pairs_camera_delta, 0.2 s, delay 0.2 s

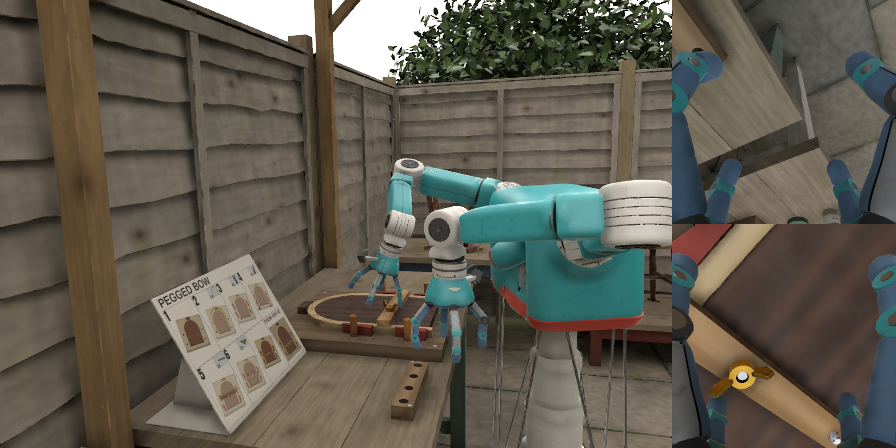R 109 199 1531, -30 92 24, 27 -16 95, 126, tips 0 -73 123, 72 0 123, 0 73 123, -76 0 121. L 206 216 986, 3 99 16, 100 -3 -3, 102, tips 0 58 123, 57 0 123, 0 -58 123, -58 0 123. Base. Camera 557, -4 -99 -15

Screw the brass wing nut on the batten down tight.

R: position x=+7 y=+3 z=-1 rotation rx=-1.0 ry=-1.8 rz=-3.9 grip=-12 thumb thumb_x=+0 thumb_y=+13 thumb_z=+0 index index_x=-12 index_y=+0 index_z=+0 middle middle_x=+0 middle_y=-12 middle_z=+0 ring ring_x=+16 ring_y=+0 ring_z=+1 | L: position x=+0 y=+0 z=+0 grip=+1 thumb thumb_x=+0 thumb_y=+0 thumb_z=+0 index index_x=+0 index_y=+0 index_z=+0 middle middle_x=+0 middle_y=+0 middle_z=+0 ring ring_x=+0 ring_y=+0 ring_z=+0 | base forward=+0 left=+0 turn_left=+0.0
